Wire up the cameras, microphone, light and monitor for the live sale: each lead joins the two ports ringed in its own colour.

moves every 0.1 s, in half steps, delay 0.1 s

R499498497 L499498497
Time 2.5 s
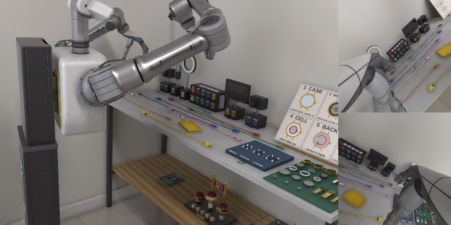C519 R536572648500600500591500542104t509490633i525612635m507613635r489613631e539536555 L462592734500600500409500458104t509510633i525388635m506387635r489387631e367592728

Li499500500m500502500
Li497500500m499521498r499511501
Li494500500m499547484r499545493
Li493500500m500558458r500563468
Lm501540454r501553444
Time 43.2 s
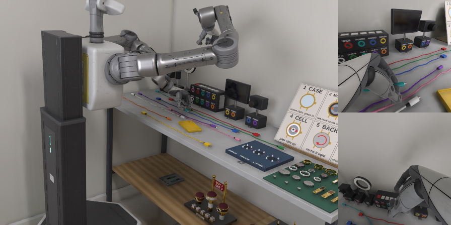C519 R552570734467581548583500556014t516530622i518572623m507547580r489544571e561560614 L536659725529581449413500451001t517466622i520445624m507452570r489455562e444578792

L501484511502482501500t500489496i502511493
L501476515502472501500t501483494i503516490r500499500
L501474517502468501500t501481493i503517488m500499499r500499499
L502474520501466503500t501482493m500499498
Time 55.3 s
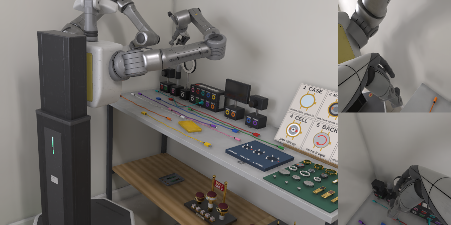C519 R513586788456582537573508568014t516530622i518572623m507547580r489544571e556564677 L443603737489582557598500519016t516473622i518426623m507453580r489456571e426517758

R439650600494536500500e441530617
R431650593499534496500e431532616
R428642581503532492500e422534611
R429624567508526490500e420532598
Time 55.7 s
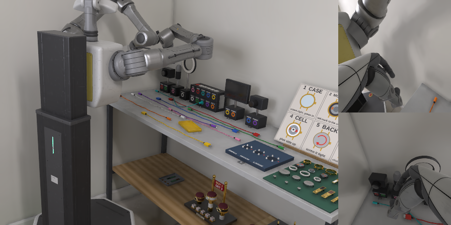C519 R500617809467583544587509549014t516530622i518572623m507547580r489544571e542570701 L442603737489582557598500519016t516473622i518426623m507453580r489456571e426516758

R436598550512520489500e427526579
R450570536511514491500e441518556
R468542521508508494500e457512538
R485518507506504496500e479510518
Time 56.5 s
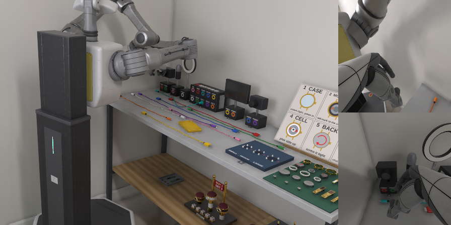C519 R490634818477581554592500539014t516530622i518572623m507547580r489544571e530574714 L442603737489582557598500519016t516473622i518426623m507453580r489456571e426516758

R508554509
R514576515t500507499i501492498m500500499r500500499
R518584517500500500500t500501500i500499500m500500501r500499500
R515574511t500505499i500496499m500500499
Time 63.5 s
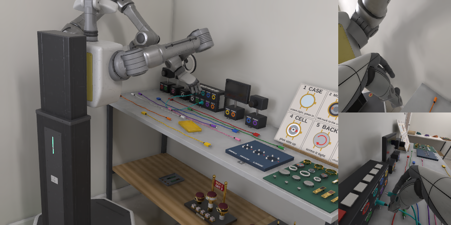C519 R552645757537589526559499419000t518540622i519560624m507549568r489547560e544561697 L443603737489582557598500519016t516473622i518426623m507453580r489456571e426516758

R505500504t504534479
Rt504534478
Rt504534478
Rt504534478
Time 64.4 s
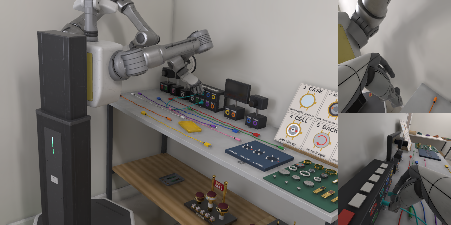C519 R555646760536590526561499420000t518541623i519560624m507549568r489547560e544562697 L442603737489582557598500519016t516473622i518426623m507453580r489456571e426516758

R506498506t504534478
R505498504t504534478
R504498506t504534478
R506498506t504534478
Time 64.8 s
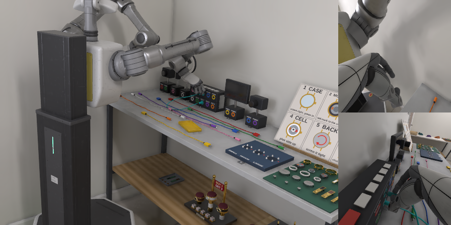C519 R556646761535590526561499421000t518541623i519561624m507549568r489547560e543562698 L442603737489582557598500519016t516473622i518426623m507453580r489456571e426516758

R506498506t504534478
Rt504534478
Rt504534478
Rt504534478
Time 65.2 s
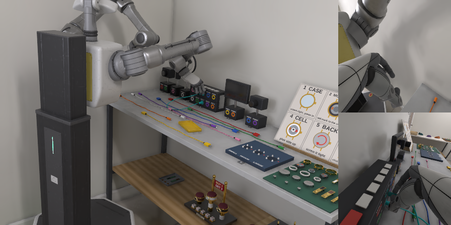C519 R557646762535590526561499421000t518541622i519561624m507549568r489547560e543562698 L442603737489582557598500519016t516473622i518426623m507453580r489456571e426516758

Rt504534478
Rt504534478
R505498504t504534478
R508498507t504534478
R511498510t504534478
R515498511t504534479
R515500511t504534479
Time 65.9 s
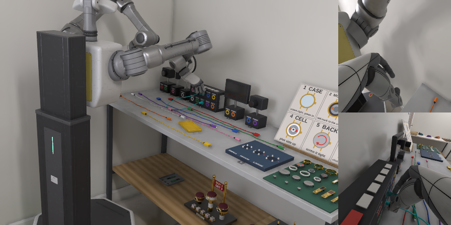C519 R557646762535590526561499421000t518541622i519561624m507549568r489547560e543563698 L442603737489582557598500519016t516473622i518426623m507453580r489456571e426517758

Rt504534479
Rt504534479
R508498507t504534479
Rt504534479
R505498504t504534479
R500496500t504534479
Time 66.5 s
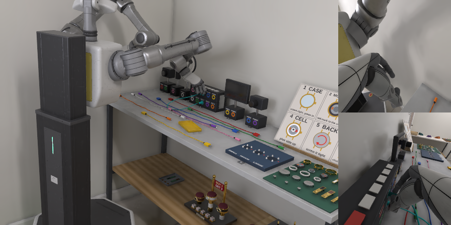C519 R558646762535590526561499421000t518541623i519561624m507549568r489547560e543563698 L442603737489582557598500519016t516473622i518426623m507453580r489456571e426517758

R497496497t504534479
Rt504534478
R496496499t504534478
Rt504534478
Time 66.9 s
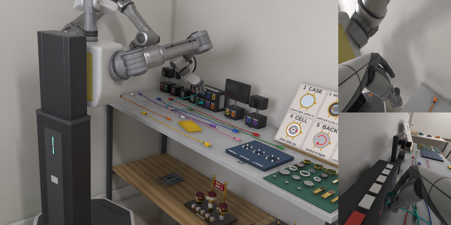C519 R558646762536590526561499421000t518541623i519561624m507549568r489547560e543563698 L443603737489582557598500519016t516473622i518426623m507453580r489456571e426516758

Rt504534478
Rt502519491i504481489
R496498499t500501500i500499500
Rt500499500i500501500
hold
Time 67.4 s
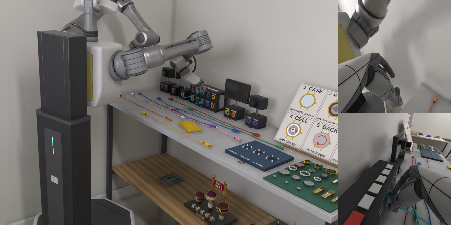C519 R558646762536590526561499421000t518540623i519562624m507549568r489547560e543562698 L442603737489582557598500519016t516473622i518426623m507453580r489456571e426516758

R492490497t500499500i500501500 L501500504500504500500
R483470488i500501500 L506500513500514500500
R472454478501496498500t499495499i499505499m500500501r500500501 L511498518500524500500
R461452466501488498500t499492499i499508499m500499505r500498505 L513498523500530500500
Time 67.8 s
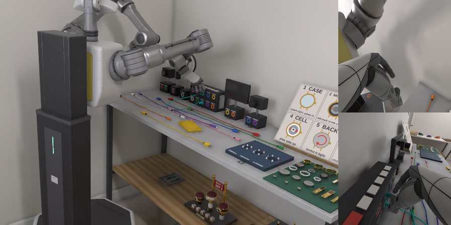C519 R555641760536590527562499421002t518538623i519564624m507549568r489547560e544559696 L444603740494582557600500510016t516473622i518426623m507453580r489456571e426517758

R459468459501480498500t499490500i499510500m500498508r500497507 L514498528501534498500e493492496
R464494458503470499500m500498508r500497507 L515498530503536499500e489478483
R471512461503464499500t499496500m500500506r500499506 L517498531502536501500e487476483
R479516463503462499500m500500504 L517498531500536500500e484486497
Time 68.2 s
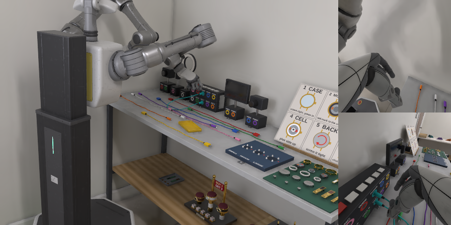C519 R547638752530588535576499436015t516528623i518573624m507547577r489543569e547553688 L449603746509582557599500484016t516473622i518426623m507453580r489456571e424513756

R484514471503464497500 L517498531501536498500
R493512478503464497500r500500501 L516498533501538498500
R498510482503462499500 L514498532502536501500
R503510486503462499500 L515498530502534501500
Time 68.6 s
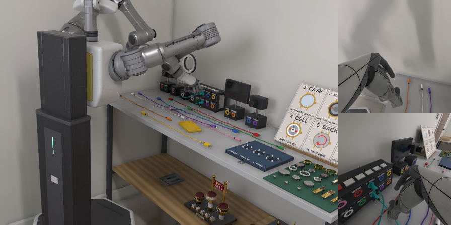C519 R545642748521587545591499459016t516528622i518574624m507547580r489543571e551551680 L453603753524582553591500459016t516473622i518426623m507453580r489456571e419512758

R505510487503462499500 L513498523501530498500
R505510487504462499500 L510498520501524498500
R505510487504462499500 L504498512500516500500
R505510485504462499500e516496446
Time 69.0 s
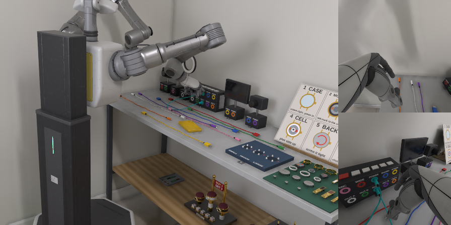C519 R546644745508586551599499486016t516528622i518574624m507547580r489543571e556551668 L457603757533582548582500443016t516473622i518426623m507453580r489456571e415511761

R505510487504462499500e517498443
R506510487504462501500e516502440
R506510487504462501500
R506510487504462501500 L497500501
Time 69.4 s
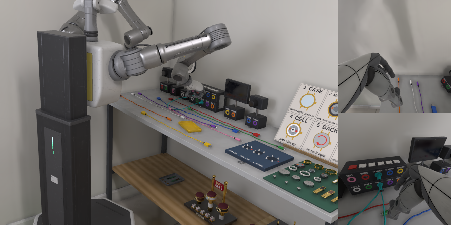C519 R547647743493584553599500514016t516528622i518574624m507547580r489543571e559551656 L457603757533582547582500442016t516473622i518426623m507453580r489456571e415511761

R504512489504464501500
R504516489504464501500
R502522488506466502500
R501530485506468502500 L496498499
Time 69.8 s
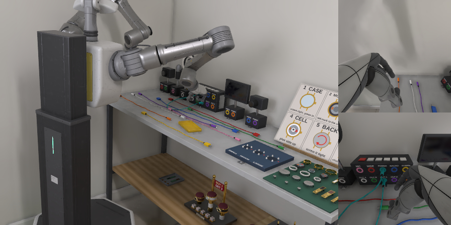C519 R547652740476582551591500542016t516528622i518574624m507547580r489543571e561553645 L457603757533582547582500443016t516473622i518426623m507453580r489456571e415511761

R499532485504470501500e509528467
R498528489501476503500e509532473
R499516491501484503500e506526481
Re503514491
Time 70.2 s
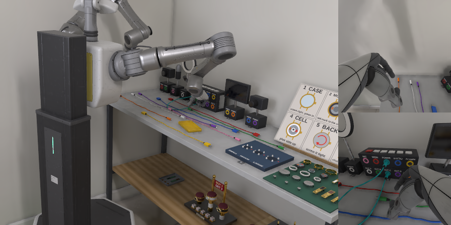C519 R547657738468582548583500555016t516528622i518574624m507547580r489543571e562558639 L457603757533582548582500443016t516473622i518426623m507453580r489456571e415511761

R498500499
hold
hold
hold
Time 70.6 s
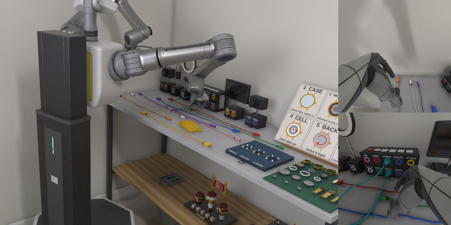C519 R547657738467581548583500556016t516528622i518574624m507547580r489543571e562559638 L457603757533582548582500443016t516473622i518426623m507453580r489456571e415511761

R489500513501498498500t500502500i500498500e502512511
R480502527501496498500t501505500i500495500e505522523
R474504533500496500500e506526527
R473502535500494500500t501505500i501495500e504524525
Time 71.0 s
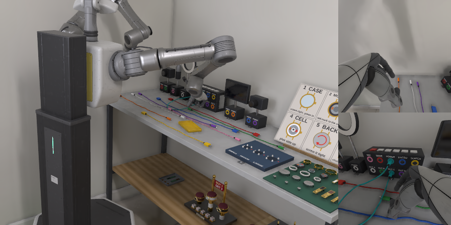C519 R544657743467581548582500557010t517532622i518570624m507547580r489543571e563562641 L457603757533581548582500443016t516473622i518426623m507453580r489456571e415511761

R474502533500494500500t501505500i501495500
R476502534500496500500t501505500i501495500
R474502533500496500500t501505500i500495500
R475506531500494500500t501505500i500495500
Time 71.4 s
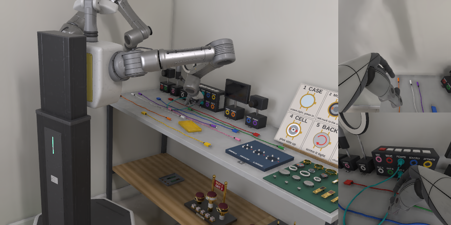C519 R539659750465582546580500561002t518537622i519564624m507547580r489543571e563565648 L457603757533582548582500443016t516473622i518426623m507453580r489456571e415511761

R482514523t500504499i500496498
R489524515t501515494i503485492m500500498r500501498
R491530508t500502499i500498499m499500501r500500501
R497528503t500509497i501492497m500500499r500500499
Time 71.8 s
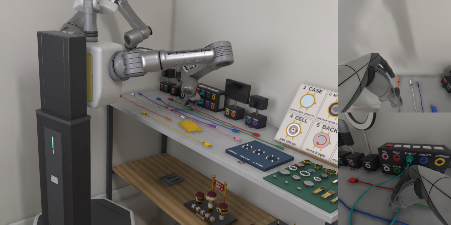C519 R536664754464582545579500562000t519544621i520558622m507547579r489544571e563570653 L457603757533582548582500443016t516473622i518426623m507453580r489456571e415511761

R496518499t499497502i499503503m500500502r500500501
R496506499
R496500499r500500501
hold
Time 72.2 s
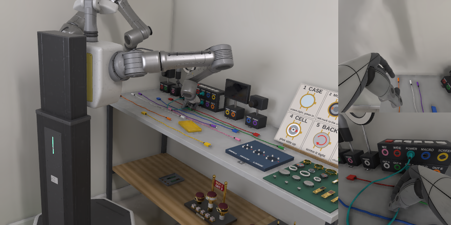C519 R536666754464582545579500562000t518542622i519560624m507547581r489544571e564572654 L457603757533582548582500443016t516473622i518426623m507453580r489456571e415511761

Rt500498500i500502500m499501500
Rt499495500i499505500
Rt499492500i499508500
R498498499t498490500i498510500
Rt499490500i499509500
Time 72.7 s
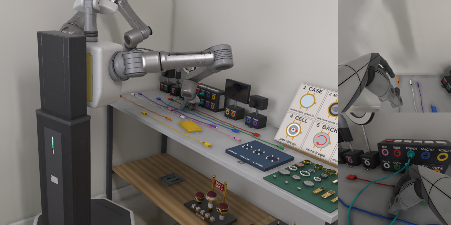C519 R536666754464582545579500562007t517534622i518568624m506547580r489544571e564572654 L457603757533582548582500443016t516473622i518426623m507453580r489456571e415511761

hold
hold
Rm501500500
R498498499
R499498496e503510492
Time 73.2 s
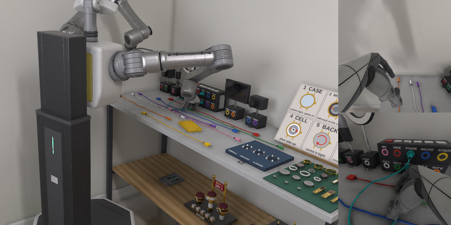C519 R537666754464582546579500562016t516528622i518574624m507547580r489544571e564572653 L457603757533582548582500443016t516473622i518426623m507453580r489456571e415511761

R502498494500498500500e504514482
R509500486 Le503500499
R513500481
R517498476m500499500e504504470
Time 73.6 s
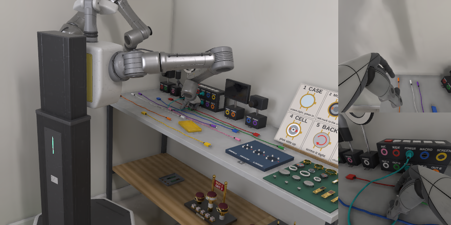C519 R538666752464582545578500563016t516528622i518574624m507547580r489544571e564573649 L457603757533582548582500443016t516473622i518426623m507453580r489456571e415511761

R517500474e505512461
R520498473e503512459
R520498473i499501499e501504471
R516500478
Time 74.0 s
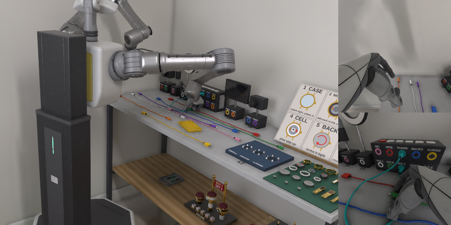C519 R543666746464582545578500563016t516528622i518573624m507547580r489544571e565575641 L457603757533582547582500443016t516473622i518426623m507453580r489456571e415511761

R510500484
R499502497
R489502509m500501500
R489502509t500499500
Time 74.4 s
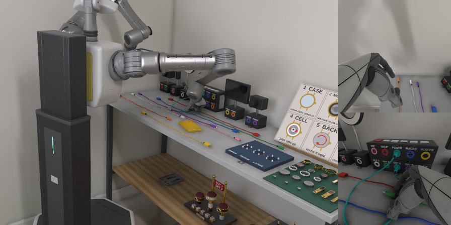C519 R543666745464582545578500563016t516528622i518574623m507547580r489544571e565575641 L457603757533582548582500443016t516473622i518426623m507453580r489456571e415511761

hold
Ri499501501
Rt500498501
Rt500501501i500500501
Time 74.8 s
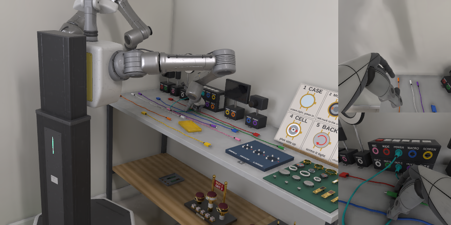C519 R543666746464582545578500563016t516528622i517574624m507547580r489544571e565575641 L457603757533582548582500443016t516473622i518426623m507453580r489456571e415511761

Rt501504500i501496500
Rt501505500i501495500
Rt501505500i501495500
Rt501505500i500495500
